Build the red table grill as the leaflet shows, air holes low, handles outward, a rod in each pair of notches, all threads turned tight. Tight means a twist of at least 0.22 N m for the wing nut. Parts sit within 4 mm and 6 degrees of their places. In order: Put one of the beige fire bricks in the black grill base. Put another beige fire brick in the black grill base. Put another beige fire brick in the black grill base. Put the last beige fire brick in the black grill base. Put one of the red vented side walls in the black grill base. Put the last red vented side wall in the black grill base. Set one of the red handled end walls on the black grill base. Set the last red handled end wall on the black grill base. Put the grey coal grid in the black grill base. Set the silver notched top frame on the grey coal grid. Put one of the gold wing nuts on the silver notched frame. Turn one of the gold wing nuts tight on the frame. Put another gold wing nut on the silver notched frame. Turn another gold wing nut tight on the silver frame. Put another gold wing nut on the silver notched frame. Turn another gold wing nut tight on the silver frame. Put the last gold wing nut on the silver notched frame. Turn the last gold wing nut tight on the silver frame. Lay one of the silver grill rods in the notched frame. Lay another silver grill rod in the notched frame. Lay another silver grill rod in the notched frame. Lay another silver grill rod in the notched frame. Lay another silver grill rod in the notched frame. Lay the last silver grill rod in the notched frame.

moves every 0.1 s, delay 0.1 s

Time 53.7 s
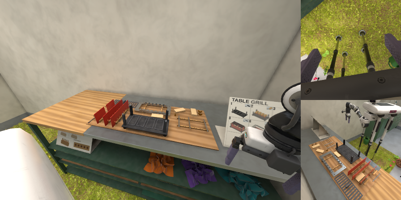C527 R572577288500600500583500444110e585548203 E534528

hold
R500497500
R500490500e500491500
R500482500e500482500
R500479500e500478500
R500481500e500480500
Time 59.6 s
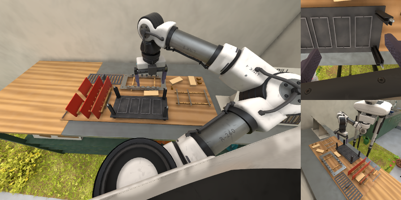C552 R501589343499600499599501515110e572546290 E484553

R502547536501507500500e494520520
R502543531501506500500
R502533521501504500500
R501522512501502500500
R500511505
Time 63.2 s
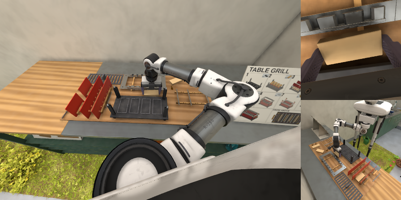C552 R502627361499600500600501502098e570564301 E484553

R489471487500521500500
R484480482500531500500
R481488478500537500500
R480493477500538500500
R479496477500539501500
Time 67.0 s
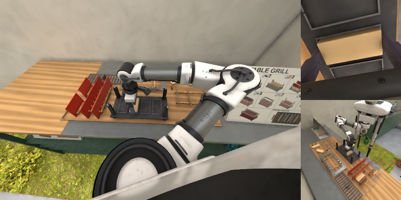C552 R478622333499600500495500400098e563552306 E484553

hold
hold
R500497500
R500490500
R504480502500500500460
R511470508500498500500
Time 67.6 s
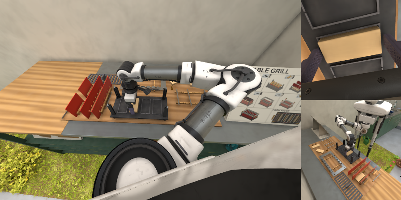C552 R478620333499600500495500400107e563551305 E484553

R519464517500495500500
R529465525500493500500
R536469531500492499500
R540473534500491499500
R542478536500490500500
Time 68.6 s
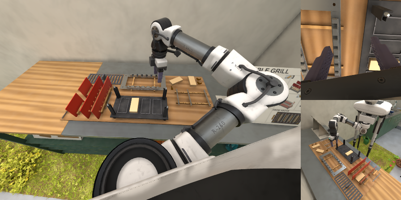C552 R513594364499600500525500403067e570550296 E484553

R543512538500490499500
R541520536500490499500
R538528533501491499500
R531533528501492500500
R523533521501494500500
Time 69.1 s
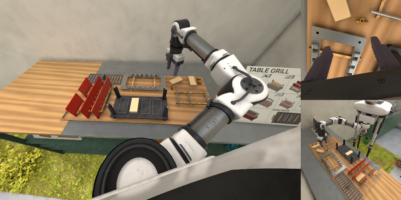C552 R536601384499600500543500410067e568558301 E484553

R515527514501496499500
R508517508
R502508503
R500502501
hold
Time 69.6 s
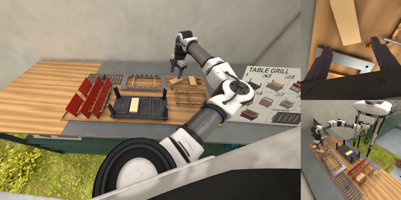C552 R544613391499600501549501413067e567564304 E484553

hold
hold
hold
R499500501
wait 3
R504509502500500500496
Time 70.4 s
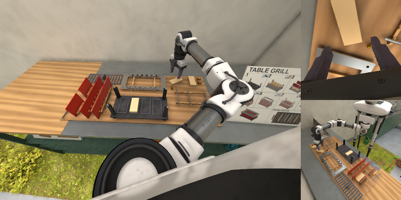C552 R543613391499600501549501413067e567564304 E484553

R509520505
R512529507
R513533507
R508528504
R503520502500500500500
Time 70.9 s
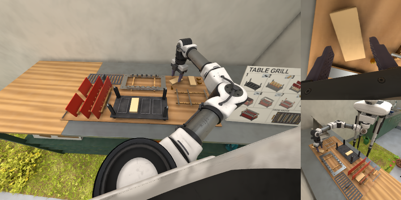C552 R548624394499600501549501413063e567569305 E484553

R501510500
R500503500
hold
hold
R500500500500500500469
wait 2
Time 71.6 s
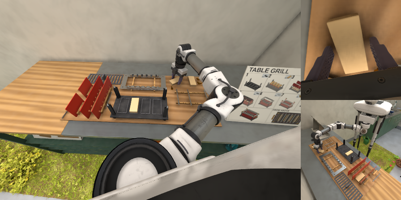C552 R549629394499600501549501413063e567572306 E484553

hold
hold
hold
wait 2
R500495500
R500486500
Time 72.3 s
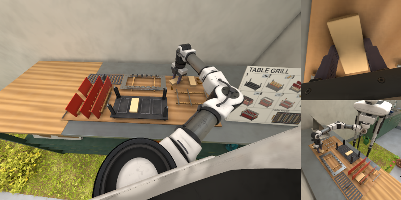C552 R549629394499600501549501413044e567572306 E484553

R499473498
R497459495500498500500
R491452487500494500500
R484451475500488500500
R478457464499483500500
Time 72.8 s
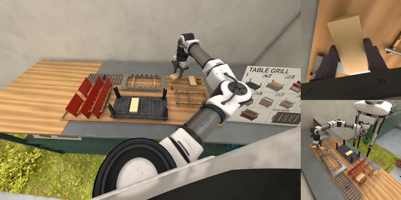C552 R547613391499600501553501415044e568564304 E484553

R474464457499480500500
R471472454500478500500e512481473
R469478451499477501500e511479470
R468483449499476501500
R467488448499475500500
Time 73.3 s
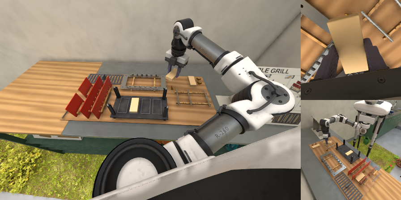C552 R533595368500600501580501440044e574552289 E484553

R467493448499475500500
R467498448499476501500
R469508451499477501500
R472521456499479501500
R480535469499485501500
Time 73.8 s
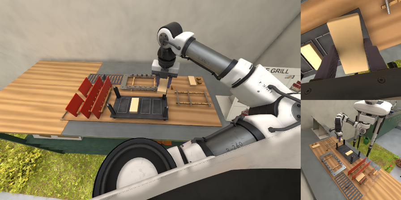C552 R516593340500600501598500482044e579553279 E484553

R491545486499493500500
R497543497
R499531500
R500517500
R500506499
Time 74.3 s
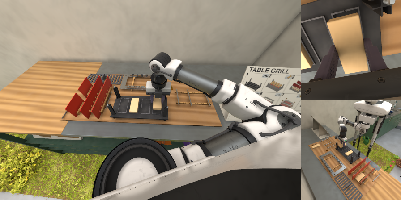C552 R510613332500600499600500495044e582563278 E484553

hold
R500499500
hold
hold
R500505500
R500510499
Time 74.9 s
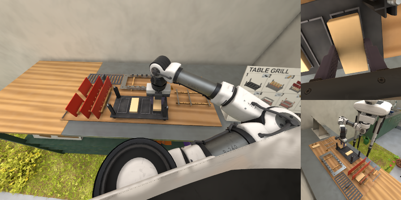C552 R510615332500600500600500495044e582564278 E484553

R500512499
R501510500
R501508500501499500500
R500507500
R500506500500500500500
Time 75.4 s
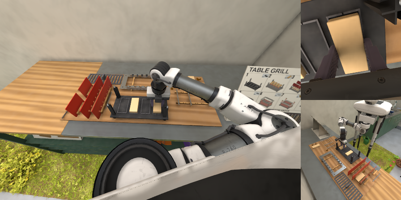C552 R511621332500600500600500496044e582567277 E484553

R500505500
R500503500
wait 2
R499501500500500500510
R499501500500500500508
hold
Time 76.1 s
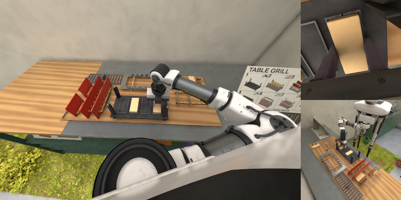C552 R511623332500600500600500496044e582569277 E484553

R500501500
R500495500
R500485500
R502471502500501500500
R506457505500504500500
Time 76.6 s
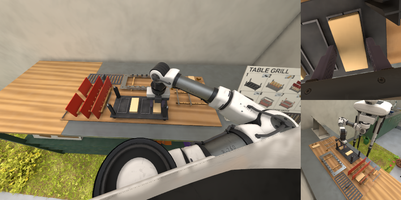C552 R510620332500600500600500496052e582567277 E484553

R514452512500509500540
R526455522500517500540
R535466531500523500540e497479496
R541480537500527500540e496484500
R545492540500529500540e496490504
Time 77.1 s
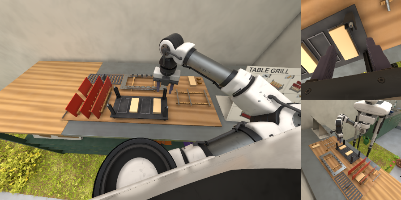C552 R521597341499600500596501472052e581555276 E484553

R546501540500530500540
R546507540500530500533
R545511540500529499500
R545514540500529499500
R545517540501529499500
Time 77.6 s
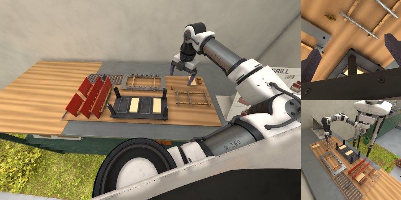C552 R545597363499600500567501426110e578553281 E484553

R544520539501529499500
R543522538501529499500
R541523537500527499500
R539523535500525499500
R532521528501521499500
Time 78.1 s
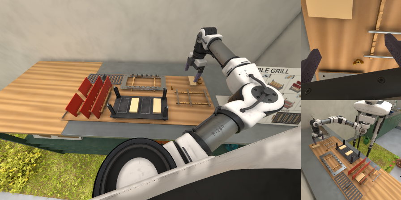C552 R568607384498600500520500402110e573558295 E484553

R523516520501515499500
R513510512501509499500
R505505505
hold
hold
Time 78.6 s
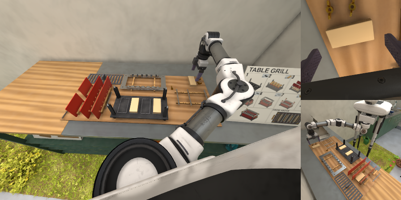C552 R579614394498600501495501400110e567563304 E484553

R500509500
R500519501
R500527501499500499500
R500530500
R500525500
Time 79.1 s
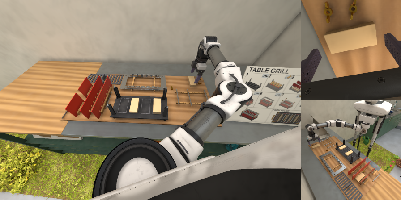C552 R579621394499600501495501400110e567566304 E484553

R500517500
R500508500
hold
R500500500
hold
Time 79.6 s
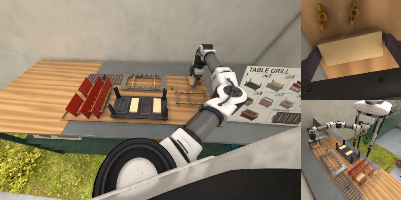C552 R579629394500600500495500400110e568570304 E484553

R500500500500500500476
hold
hold
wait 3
R500499500
R499492499
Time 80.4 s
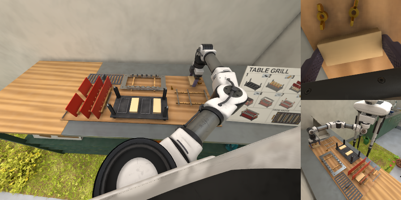C552 R579629394500600500495500400098e568570304 E484553

R497482498
R489470492
R479463484
R469461477
R461463472500500501500
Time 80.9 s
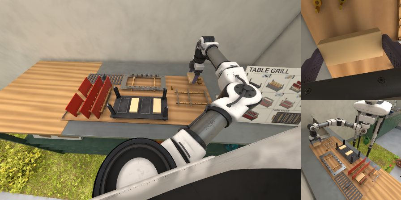C552 R572616389500600501495501400098e570563300 E484553

R457465470
R455468468
R454472467
R453476466
R451480465
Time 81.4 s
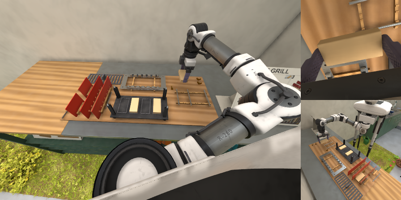C552 R549599372500600501495501400098e575552287 E484553

R450483464
R449489463
R448495463
R448503464
R449510465
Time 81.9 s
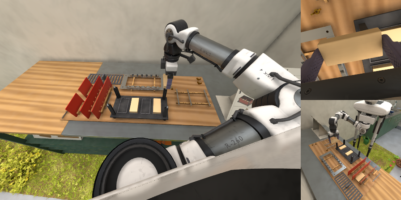C552 R521593352500600500495500400098e576545281 E484553

R452520466500500501500
R456529469
R463535474e496504513
R471535480e496505514
R481528487e497506511
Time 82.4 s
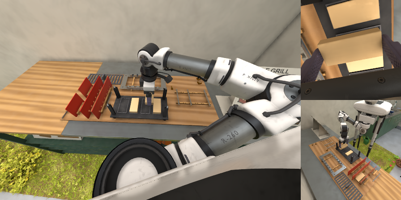C552 R499608335500600500495500400098e574544284 E484553

R489519493
R495509497
R498502498
hold
hold
